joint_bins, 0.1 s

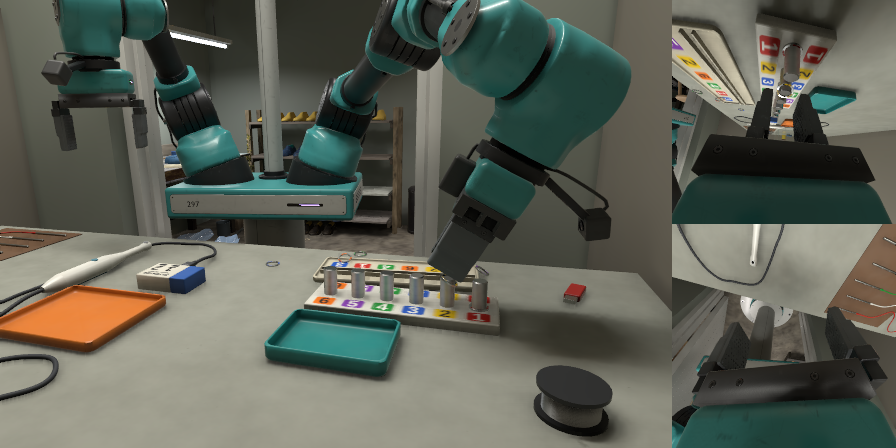R joints -22 34 112 -26 46 24, 566 -100 172, 0 0 -100, 31 -95 0, 94. L joints 14 64 40 7 82 66, 774 405 65, -6 -46 -88, 99 -16 2, 28. Camera 1236 352 217, -96 -14 -25, -14 99 -2

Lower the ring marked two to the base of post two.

128 128 128 128 128 128 255 128 129 128 129 128 128 69
